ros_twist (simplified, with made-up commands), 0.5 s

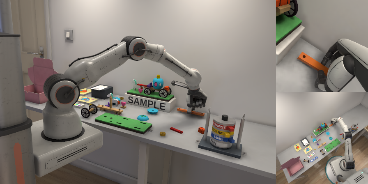R 847 -195 10, 0 0 -100, 99 16 0, 8, tips 24 44 154, 25 83 156, 9 62 92, -14 58 82, -30 58 74. Base. Camera -429 -768 532, 75 59 -28, 63 -78 5

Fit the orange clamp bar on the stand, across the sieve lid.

twist: {linear: {x: -0.110, y: -0.117, z: 0.120}, angular: {x: -0.01, y: -0.01, z: 0.03}}
gripper: {position: 0.000}
thumb: {thumb_x: 0.000, thumb_y: 0.000, thumb_z: 0.000}
index: {index_x: 0.000, index_y: 0.000, index_z: 0.000}
middle: {middle_x: 0.000, middle_y: 0.004, middle_z: -0.003}
ring: {ring_x: 0.001, ring_y: 0.003, ring_z: -0.001}
little: {little_x: -0.001, little_y: 0.002, little_z: -0.001}
cmd_vel: {linear: {x: 0.000, y: 0.000}, angular: {z: 0.000}}
